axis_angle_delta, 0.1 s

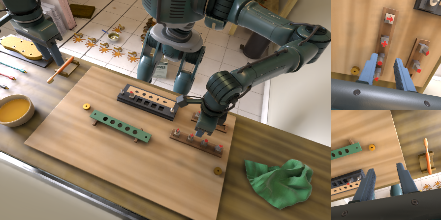R 543 -150 1085, 0 0 -100, 0 -100 0, 40. L 469 335 969, 0 0 -100, -99 -11 0, 32. Base. Camera 774 316 1486, -50 -19 -84, -46 88 8

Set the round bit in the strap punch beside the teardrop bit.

right position: 0.0 0.0 0.0; rotation: -0.74 0.33 -0.58 0.1
left position: 0.3 3.3 -2.0; rotation: 0.55 0.82 -0.18 0.1
base: 0.0 0.0 0.0
